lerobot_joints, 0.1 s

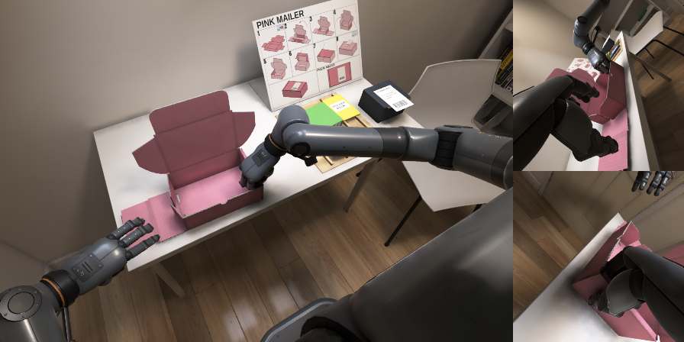R joints 38 35 -54 104 62 -62 -37, 510 12 822, 18 -5 -98, -6 100 -6, 3, tips 17 38 124, 25 59 124, 6 56 123, -14 43 56. L joints -17 40 26 115 100 -79 -84, 437 364 898, 43 -24 -87, -19 92 -35, 83, tips 21 -11 124, 29 -108 123, 6 -112 122, -18 -111 118. Torso joints 659. Base. Camera 117 225 1501, 52 -28 -81, -48 -88 0
{"right_j1.pos": 37.6, "right_j2.pos": 35.3, "right_j3.pos": -53.9, "right_j4.pos": 104.5, "right_j5.pos": 62.0, "right_j6.pos": -61.6, "right_j7.pos": -36.7, "right_grip.pos": 3, "right_thumb_x.pos": 17.2, "right_thumb_y.pos": 37.7, "right_thumb_z.pos": 123.5, "right_index_x.pos": 24.6, "right_index_y.pos": 58.7, "right_index_z.pos": 124.2, "right_middle_x.pos": 5.6, "right_middle_y.pos": 56.5, "right_middle_z.pos": 123.5, "right_ring_x.pos": -13.6, "right_ring_y.pos": 43.2, "right_ring_z.pos": 55.6, "left_j1.pos": -17.2, "left_j2.pos": 39.5, "left_j3.pos": 25.7, "left_j4.pos": 115.4, "left_j5.pos": 100.2, "left_j6.pos": -78.8, "left_j7.pos": -84.4, "left_grip.pos": 86, "left_thumb_x.pos": 20.9, "left_thumb_y.pos": -11.0, "left_thumb_z.pos": 123.8, "left_index_x.pos": 29.3, "left_index_y.pos": -108.4, "left_index_z.pos": 122.5, "left_middle_x.pos": 5.6, "left_middle_y.pos": -112.1, "left_middle_z.pos": 121.7, "left_ring_x.pos": -18.4, "left_ring_y.pos": -110.9, "left_ring_z.pos": 118.3, "t1.pos": 658.7, "forward.pos": 0.0, "left.pos": 0.0, "turn_left.pos": 0.0}

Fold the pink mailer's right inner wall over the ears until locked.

{"right_j1.pos": 37.5, "right_j2.pos": 35.4, "right_j3.pos": -53.8, "right_j4.pos": 104.8, "right_j5.pos": 62.0, "right_j6.pos": -61.7, "right_j7.pos": -36.5, "right_grip.pos": 0, "right_thumb_x.pos": 21.1, "right_thumb_y.pos": 68.1, "right_thumb_z.pos": 108.8, "right_index_x.pos": 23.5, "right_index_y.pos": 44.6, "right_index_z.pos": 118.7, "right_middle_x.pos": 5.6, "right_middle_y.pos": 44.8, "right_middle_z.pos": 117.8, "right_ring_x.pos": -13.4, "right_ring_y.pos": 42.5, "right_ring_z.pos": 56.4, "left_j1.pos": -17.2, "left_j2.pos": 39.5, "left_j3.pos": 25.7, "left_j4.pos": 115.4, "left_j5.pos": 100.2, "left_j6.pos": -78.8, "left_j7.pos": -84.4, "left_grip.pos": 86, "left_thumb_x.pos": 20.7, "left_thumb_y.pos": -10.6, "left_thumb_z.pos": 123.7, "left_index_x.pos": 29.2, "left_index_y.pos": -108.5, "left_index_z.pos": 122.8, "left_middle_x.pos": 5.6, "left_middle_y.pos": -112.1, "left_middle_z.pos": 121.7, "left_ring_x.pos": -18.7, "left_ring_y.pos": -110.7, "left_ring_z.pos": 118.3, "t1.pos": 658.7, "forward.pos": 0.0, "left.pos": 0.0, "turn_left.pos": 0.0}
